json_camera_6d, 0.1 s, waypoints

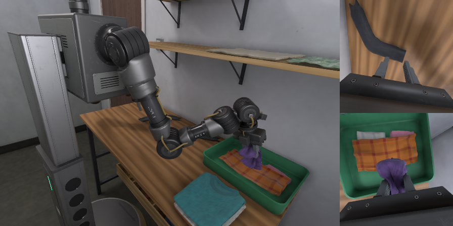R 333 164 736, 29 85 45, 66 16 -74, 30. L -182 -37 1219, 14 82 55, -74 46 -50, 40. Base. Camera 585, 5 -91 -41
{"right": {"position": [0.333, 0.164, 0.736], "rotation": [0.694, -0.508, 0.510, 0.658, 0.161, -0.735], "gripper": 0.030}, "left": {"position": [-0.182, -0.037, 1.219], "rotation": [0.664, 0.337, -0.668, -0.735, 0.456, -0.501], "gripper": 0.040}, "base": [0.000, 0.000, 0.000]}

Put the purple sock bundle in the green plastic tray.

{"right": {"position": [0.332, 0.194, 0.722], "rotation": [0.713, -0.455, 0.534, 0.659, 0.174, -0.732], "gripper": 0.030}, "left": {"position": [-0.182, -0.037, 1.219], "rotation": [0.664, 0.339, -0.667, -0.737, 0.451, -0.504], "gripper": 0.040}, "base": [0.000, 0.000, -0.001]}
